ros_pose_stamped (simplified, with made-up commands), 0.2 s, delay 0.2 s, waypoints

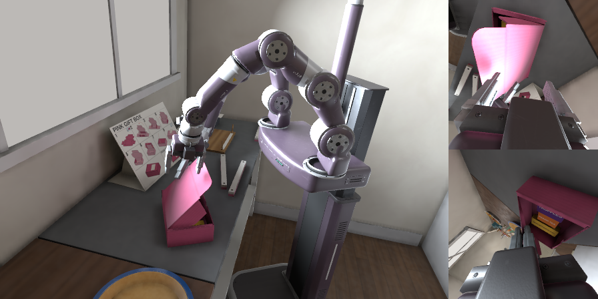R 470 -94 939, 53 58 -62, -73 -6 -68, 7. L 477 24 1043, 11 -24 -97, 99 0 12, 92. Base. Camera 605 858 1529, -27 -86 -44, -96 27 7
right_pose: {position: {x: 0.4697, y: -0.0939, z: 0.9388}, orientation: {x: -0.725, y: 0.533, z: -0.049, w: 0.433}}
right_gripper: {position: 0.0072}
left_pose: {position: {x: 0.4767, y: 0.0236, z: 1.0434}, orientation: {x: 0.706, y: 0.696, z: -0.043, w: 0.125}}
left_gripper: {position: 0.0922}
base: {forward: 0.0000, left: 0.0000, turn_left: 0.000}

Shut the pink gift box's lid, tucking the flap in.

right_pose: {position: {x: 0.4697, y: -0.0939, z: 0.9368}, orientation: {x: -0.728, y: 0.535, z: -0.044, w: 0.427}}
right_gripper: {position: 0.0000}
left_pose: {position: {x: 0.4547, y: 0.0195, z: 1.0134}, orientation: {x: 0.705, y: 0.697, z: -0.044, w: 0.124}}
base: {forward: 0.0002, left: 0.0002, turn_left: 0.000}
